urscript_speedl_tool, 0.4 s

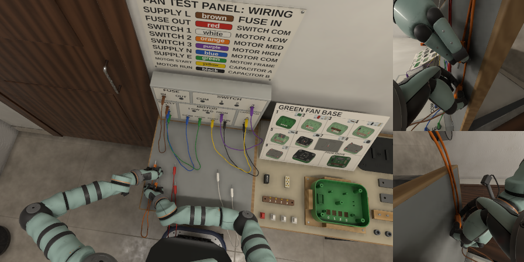R -180 1145 178, 14 76 63, -97 -1 23, 4, tips 14 30 90, 14 56 91, 5 36 62. L -189 1145 258, 7 77 64, -99 0 10, 1, tips 15 -29 89, 16 -48 90, 5 -37 60. Base. Camera 1146, 0 93 36, 100 0 0

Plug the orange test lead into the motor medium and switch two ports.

speedl(in_tool([0.000, 0.000, 0.000, 0.00, 0.00, 0.00]), a=5) # right
rq_move(249) # right
set_thumb([0.000, 0.005, 0.000]) # right
set_index([0.000, 0.000, 0.000]) # right
set_middle([0.000, 0.000, 0.000]) # right
speedl(in_tool([0.000, 0.000, 0.000, 0.00, 0.00, 0.00]), a=5) # left
rq_move(255) # left
set_thumb([0.002, -0.001, 0.000]) # left
set_index([0.001, 0.002, 0.001]) # left
set_middle([0.000, 0.000, -0.006]) # left
set_base([0.000, 0.000, 0.000])
